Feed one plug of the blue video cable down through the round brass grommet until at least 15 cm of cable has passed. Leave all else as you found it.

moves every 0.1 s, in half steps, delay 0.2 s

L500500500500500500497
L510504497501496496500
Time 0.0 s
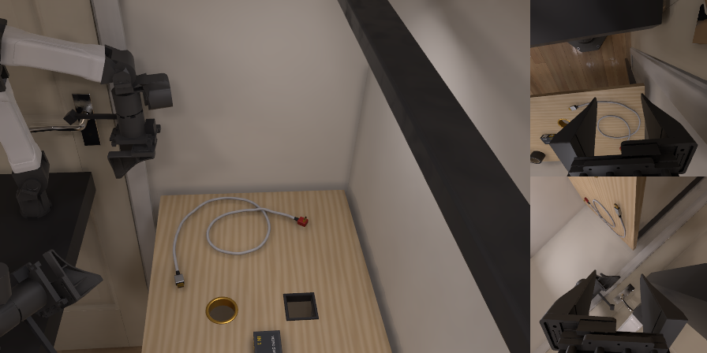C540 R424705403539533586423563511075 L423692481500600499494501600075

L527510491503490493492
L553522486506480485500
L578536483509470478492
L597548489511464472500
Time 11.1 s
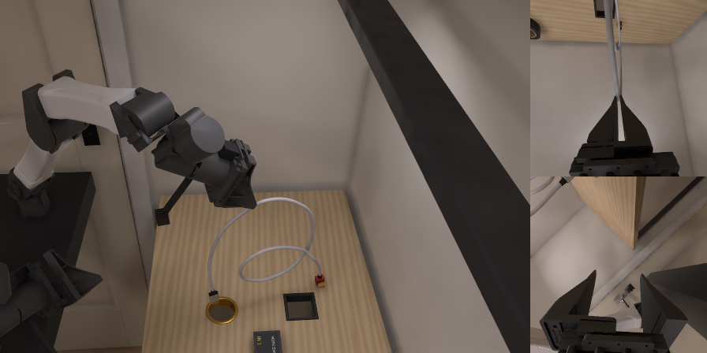C540 R424705403539533586423563511075 L502658415580555526469500595005

L512532509
L506528507
L503526508495498496500
L503526510493494495500
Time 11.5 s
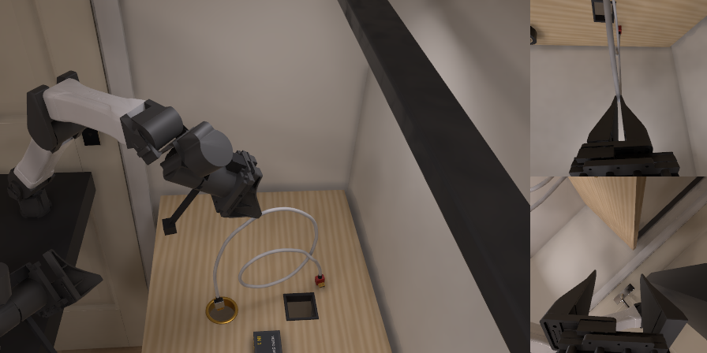C540 R424705403539533586423563511075 L504665416579556527468498595005

L506534513491490496500
L507544514486486497500
L505556519483480500500
L503568520480474503500
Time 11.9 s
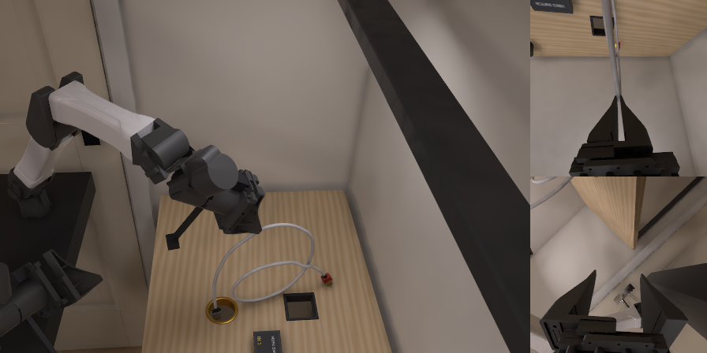C540 R424705403539533586423563511075 L504676417576558529466498594005

L501582520480472507500
L497600518479472509500
L486620518480472513500
L478626517481474514500
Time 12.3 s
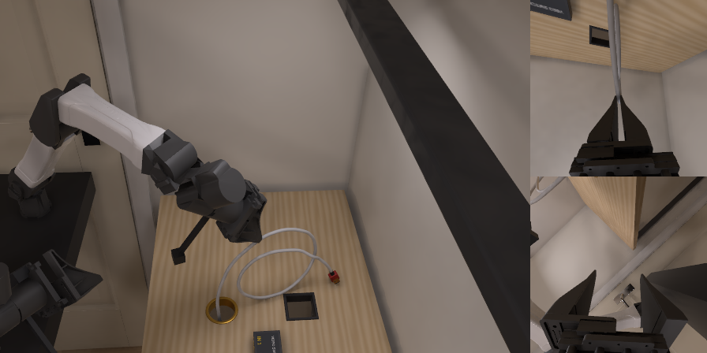C540 R424705403539533586423563511075 L505686420571562533453508588005

L470624510480474513500
L463618501479474511500
L456610491477474510500
L452606485477474510500
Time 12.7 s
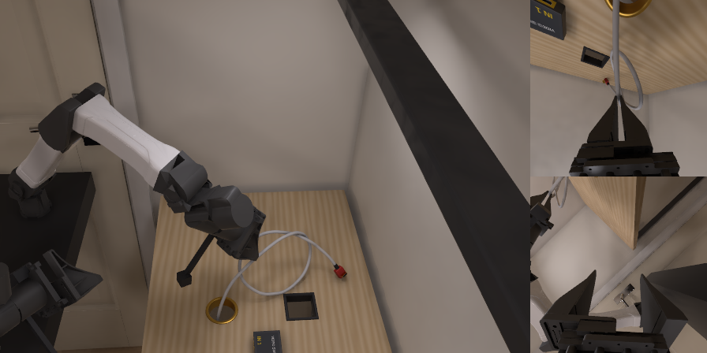C540 R424705403539533586423563511075 L502705423562570536437516576005

L448598473477478508500
L448588462478480506500
L453572456479484505500
L462556455481488503500
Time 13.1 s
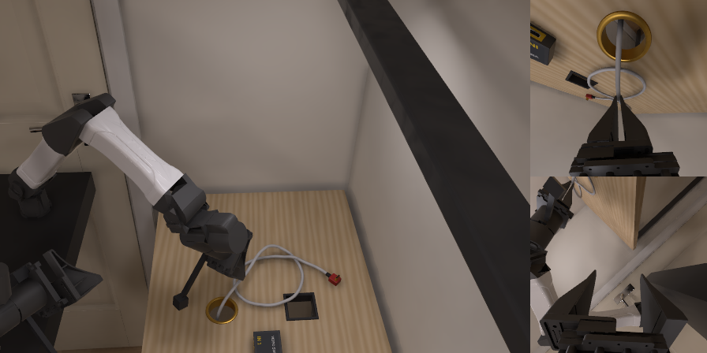C540 R424705403539533586423563511075 L495721422553576537425522562005

L471540460484492502500
L477528465488496502500
L482522469
hold
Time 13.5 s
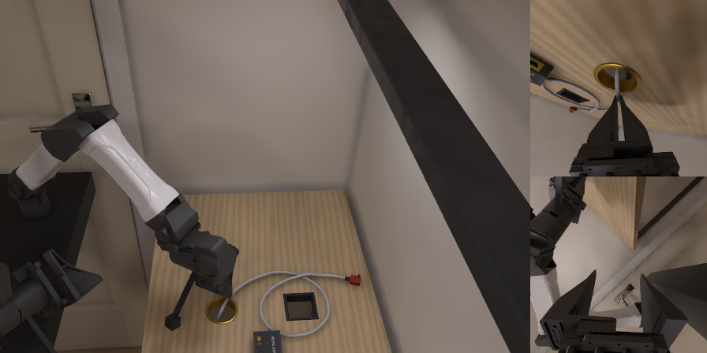C540 R424705403539533586423563511075 L489730418549580536419527552005

hold
hold
hold
hold
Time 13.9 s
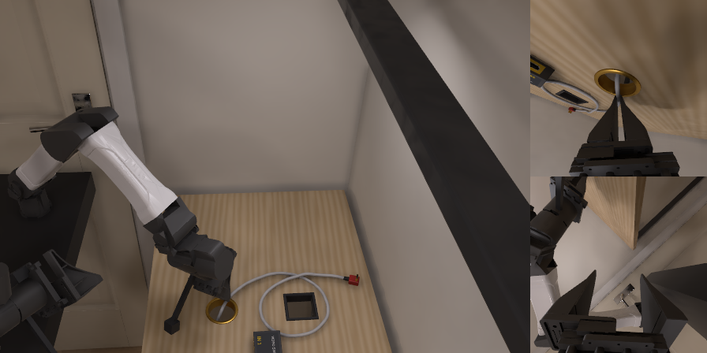C540 R424705403539533586423563511075 L488731417549580536418528550005

hold
hold
hold
hold
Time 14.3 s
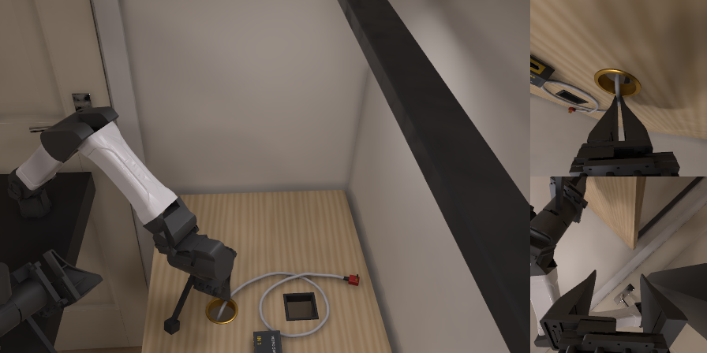C540 R424705403539533586423563511075 L488731417549580536418527550005

hold
hold
hold
hold
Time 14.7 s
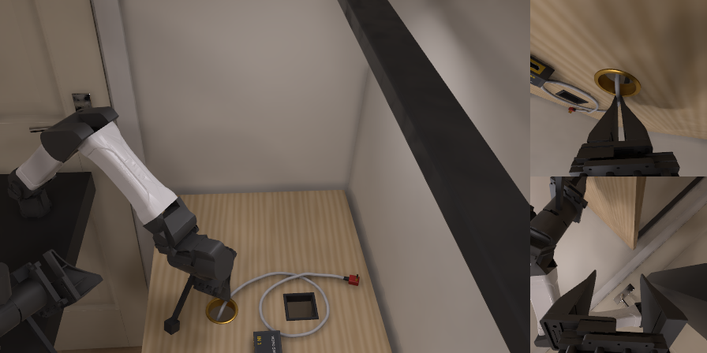C540 R424705403539533586423563511075 L488731417549580536418527550005

hold
hold
hold
hold
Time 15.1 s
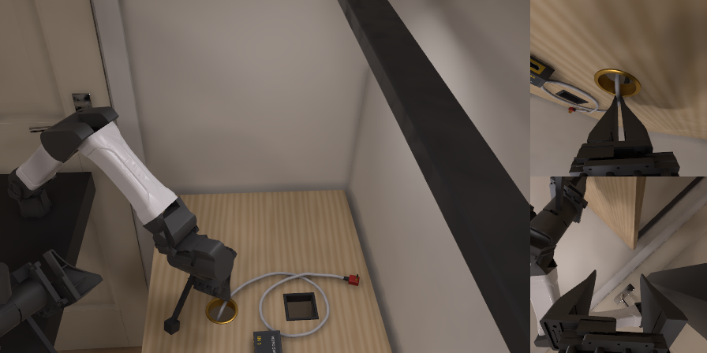C540 R424705403539533586423563511075 L488731417549580536418527550005

hold
hold
L488516476
hold
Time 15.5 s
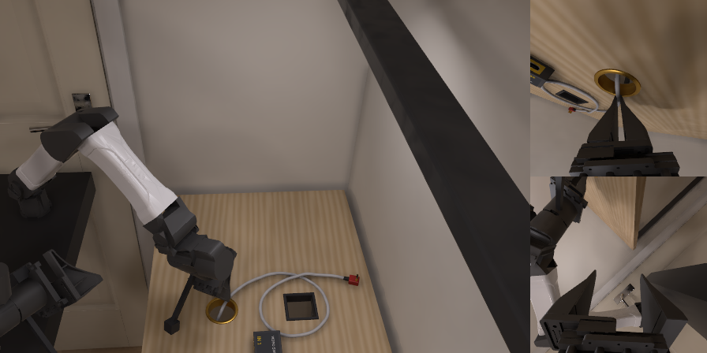C540 R424705403539533586423563511075 L488731417549580536418527550005

L488516476492504503516
hold
hold
hold
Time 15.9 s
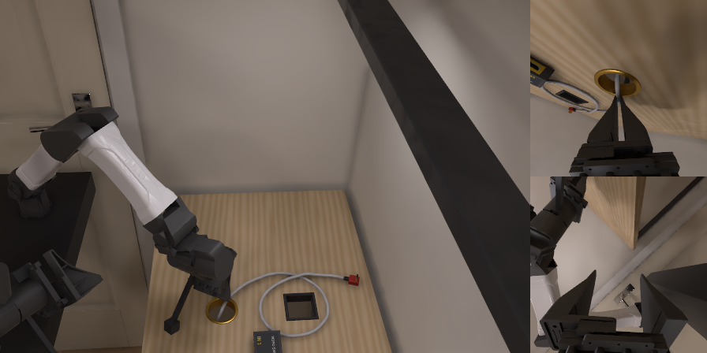C540 R424705403539533586423563511075 L488731417549580536418528550012

L491508490
L490494492
L483474495499502504500
L473444504500506504500
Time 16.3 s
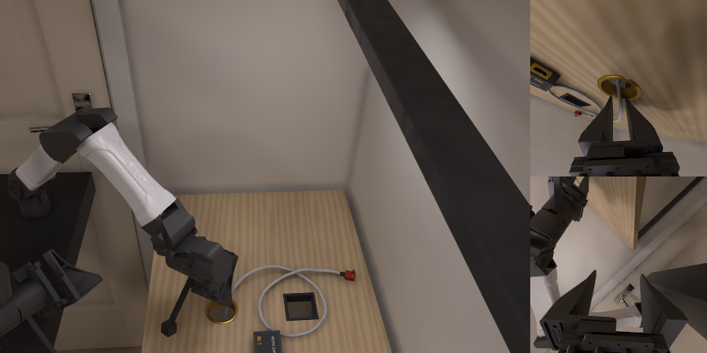C540 R424705403539533586423563511075 L487731415549581534419528551021

L466418515500514504503
L457410526502526505500
L449422538505534509505
L440442558509538510500
